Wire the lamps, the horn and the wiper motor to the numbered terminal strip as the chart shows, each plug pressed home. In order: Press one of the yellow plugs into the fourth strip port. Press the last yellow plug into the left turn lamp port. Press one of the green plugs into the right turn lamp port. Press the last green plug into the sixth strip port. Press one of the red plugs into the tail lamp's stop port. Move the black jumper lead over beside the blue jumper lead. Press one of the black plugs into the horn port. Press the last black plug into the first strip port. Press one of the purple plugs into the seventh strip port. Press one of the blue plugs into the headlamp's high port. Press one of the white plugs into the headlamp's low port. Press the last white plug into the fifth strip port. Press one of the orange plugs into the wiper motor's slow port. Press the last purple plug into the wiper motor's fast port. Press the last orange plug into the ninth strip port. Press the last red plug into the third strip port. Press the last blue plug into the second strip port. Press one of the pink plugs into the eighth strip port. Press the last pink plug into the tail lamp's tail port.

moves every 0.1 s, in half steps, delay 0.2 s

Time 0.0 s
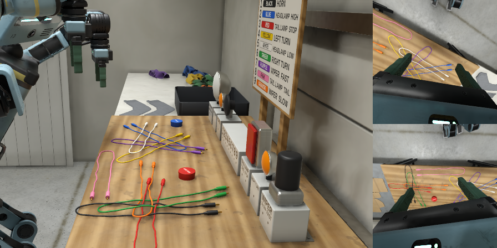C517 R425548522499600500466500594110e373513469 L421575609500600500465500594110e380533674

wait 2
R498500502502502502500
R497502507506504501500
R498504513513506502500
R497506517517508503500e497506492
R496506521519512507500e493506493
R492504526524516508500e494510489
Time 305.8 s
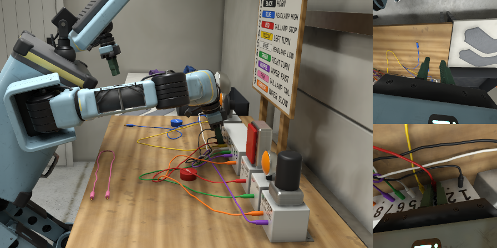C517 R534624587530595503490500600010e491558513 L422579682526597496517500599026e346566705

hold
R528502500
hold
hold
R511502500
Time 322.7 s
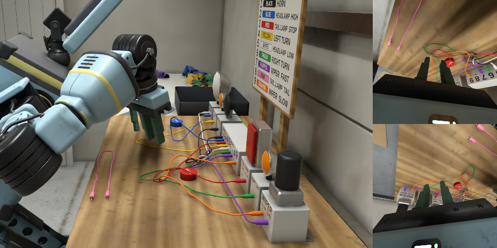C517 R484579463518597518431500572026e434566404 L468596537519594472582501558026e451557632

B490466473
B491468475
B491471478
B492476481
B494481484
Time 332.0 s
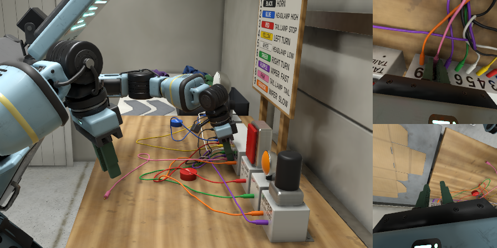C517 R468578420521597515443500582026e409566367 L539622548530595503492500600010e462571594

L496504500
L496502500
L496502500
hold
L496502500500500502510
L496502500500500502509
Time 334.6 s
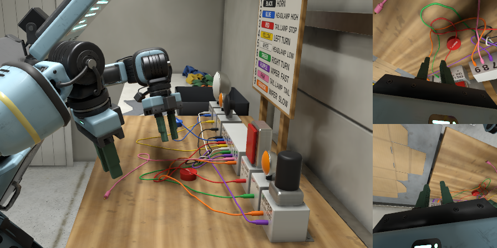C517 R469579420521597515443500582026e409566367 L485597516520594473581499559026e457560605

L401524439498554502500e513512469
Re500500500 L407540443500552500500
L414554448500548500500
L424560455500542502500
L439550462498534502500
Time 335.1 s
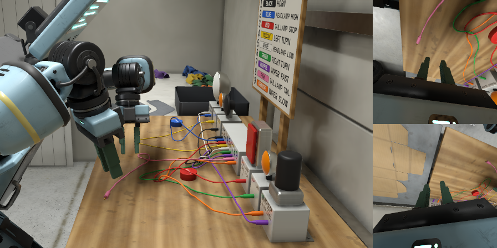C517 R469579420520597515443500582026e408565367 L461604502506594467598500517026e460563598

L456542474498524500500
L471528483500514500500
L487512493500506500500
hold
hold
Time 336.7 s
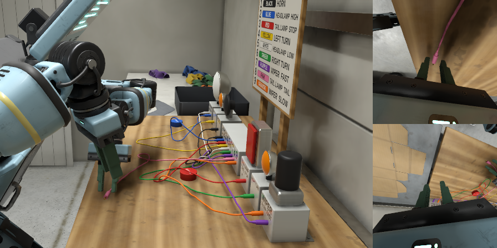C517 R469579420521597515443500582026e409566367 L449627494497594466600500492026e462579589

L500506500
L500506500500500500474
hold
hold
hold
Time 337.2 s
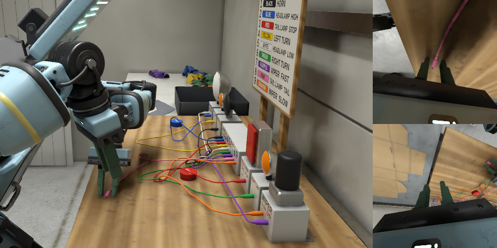C517 R469579420521597515443500582026e409566367 L449630494498594466600500492023e462580590

hold
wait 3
L500498500
L502486500502498502500
L512464501500492502500
L524444504500486500500
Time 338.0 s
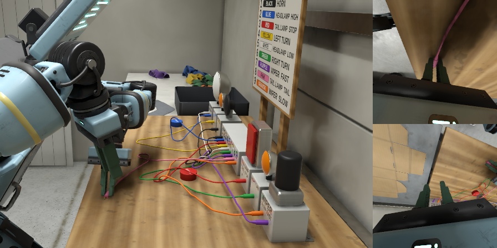C517 R469579420521597515443500582026e409566367 L449629494497594466600500493010e462580590

L543428512500476500500e499450514
L563418516500464500500
L581416519502452500500
L592422522502444500500
L604438525500438500500
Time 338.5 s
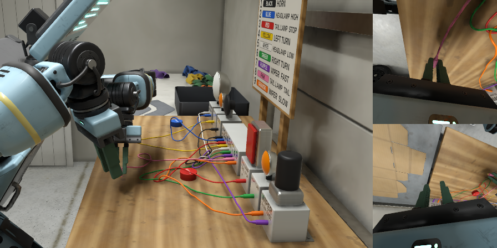C517 R469579420521597515443500582026e409566367 L460612497505594466599501516010e462570592

L614458528500434498500e496462504
L622476533500430498500e496468496
L626490533502426500500
L628500533502424500500
L626508531502426498500
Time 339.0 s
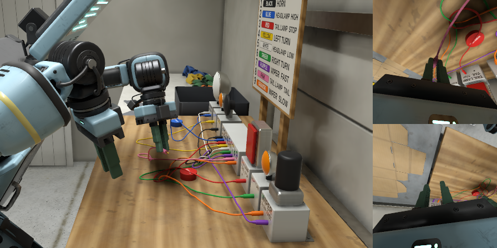C517 R469579420521597515443500582026e409566367 L490599505523594476572501570010e461559593

L622520531500428498500e508500453
L614532530500432498500e509506445
L600548527500442498500e509518443
L582564521502452498500
L559568515502468498500
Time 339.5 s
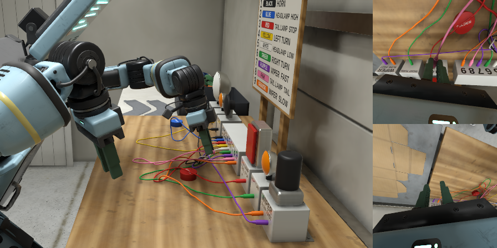C517 R469579420521597515443500582026e409566367 L522604513532595496513500599010e463559582

L539566508500482498500
L522556502500492498500
L510544501
L502528500
L500516500
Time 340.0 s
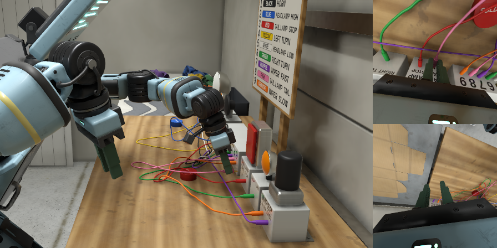C517 R469579420521597515443500582026e409566367 L534620516533594504491499600010e464568571

L500508498
hold
L500500500
hold
hold
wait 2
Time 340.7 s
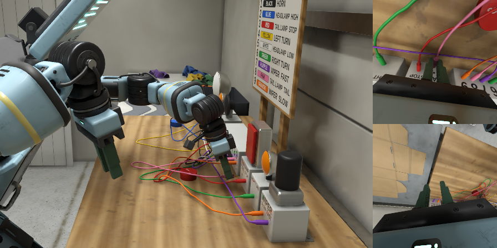C517 R469579420521597515443500582026e409566367 L535623516533594504491499600010e464570571

L502500500
L507496507
L513490513
L515494511
L514500505
L512504499
L512504501
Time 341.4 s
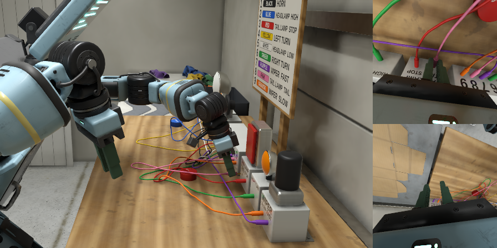C517 R469579420521597515443500582026e409566367 L537622518533594503491499600010e464570571

L512502501
L514502501
L520502502
L524502502
L528500502
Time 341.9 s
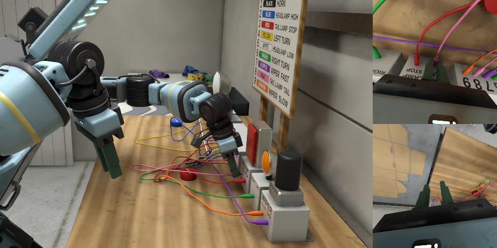C517 R468579420521597515443500582026e409566367 L540622518532595504491499600010e464570567

L528502502
L528502502
hold
L522500504
hold
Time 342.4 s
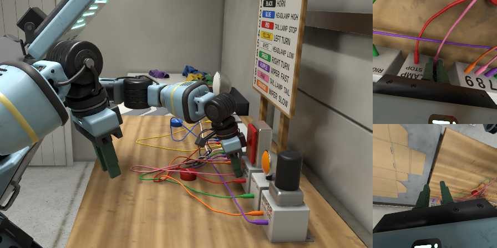C517 R468578420521597515443500582026e409566367 L542622518530595504491499600010e463571561

hold
L510500501
L498500500
L494500499
hold
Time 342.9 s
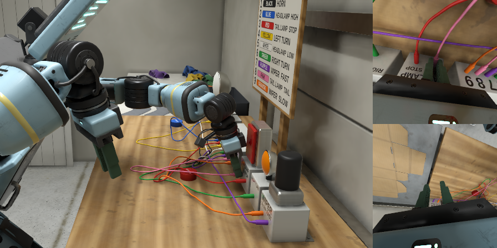C517 R469579420521597515443500582026e409566367 L542622518532595504491499600010e463571562

L496500500
hold
L496500500500500502510
L496500500500500502509
hold
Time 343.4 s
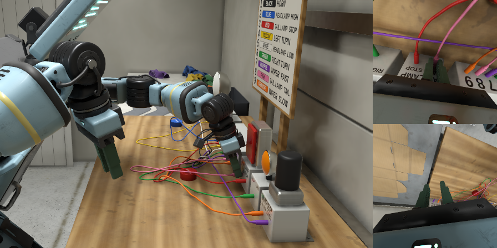C517 R469579420521597515443500582026e409566367 L542622518534594503491500600010e464571566

hold
L500500500
L498492500
L496480500
L491464505e498474518
L485450511498502500507e501462530
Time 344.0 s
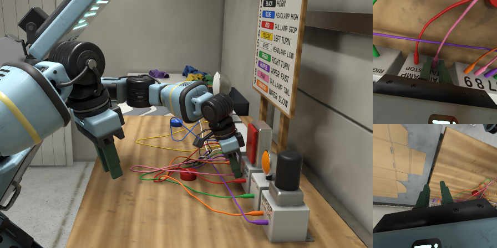C517 R469579420521597515443500582026e409566367 L541622518533594503491500600019e464571566

L476432524498504500500e499460552
L465420535500506500500e496456566
L454416548500506502500
L447410555500508502500
L442412563500510502500
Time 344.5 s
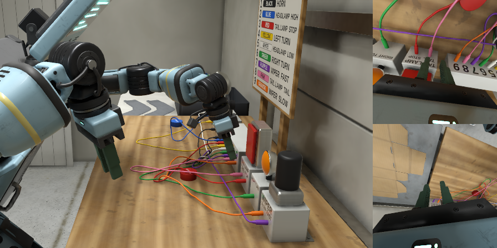C517 R469579420521597515443500582026e409566367 L536607523533594502494500600026e463561577

L438418567500512504500
L433430574500512504500e466466589
L429446578502512504500e458472593
L424464582502512502500
L420480587500514504500
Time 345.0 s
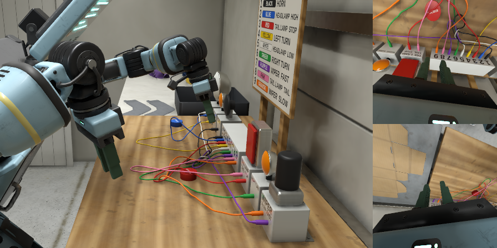C517 R469579420521597515443500582026e409566367 L520584540532595499503500600026e457551601

L418490591500514504500
L415498593500514504500
L416500591502514504500e424516592
L416500591502514504500e418516583
L416500591502516504500e411520578
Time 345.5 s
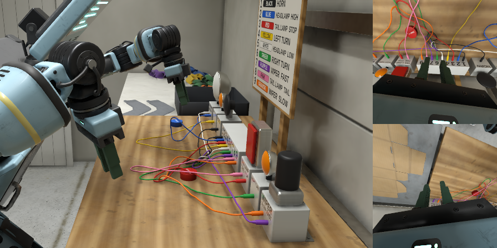C517 R469579420521597515443500582026e409566367 L499579563530595495516500599026e441552627

L415502593500516504500e403522572
L415500593500514504500
L415500593502514502500
L416502591502514502500
L418500589502514504500
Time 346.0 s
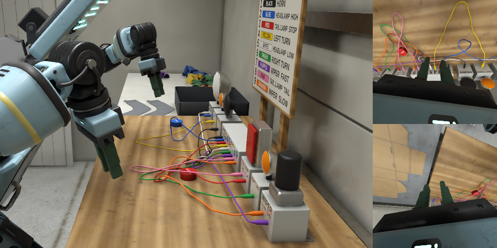C517 R469579420521597515443500582026e409566367 L476579588527596491529500596026e416557648

L426500582502512504500
L438500569502512502500
L456500548502508502500
L471500532500504502500
L487502515500502502500
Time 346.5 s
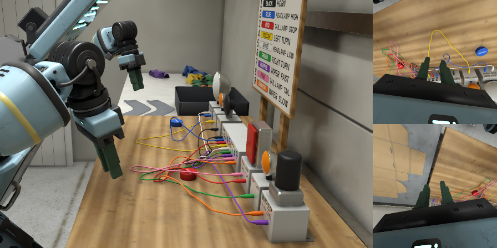C517 R469579420521597515443500582026e409566367 L455579610524596489541500591026e389565656

hold
hold
hold
L500500502
hold
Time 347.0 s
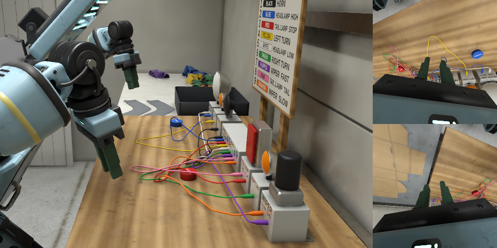C517 R469579420521597515443500582026e409566367 L452579614523597489542500591026e384566657

hold
hold
hold
hold
hold
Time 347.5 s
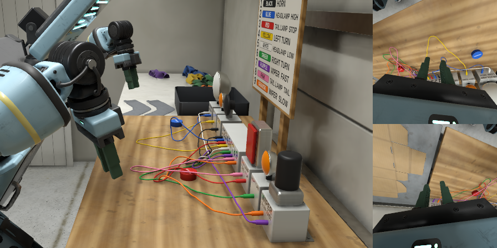C517 R469579420521597515443500582026e409566367 L452579615523597489542500591026e384566657

hold
hold
hold
hold
hold
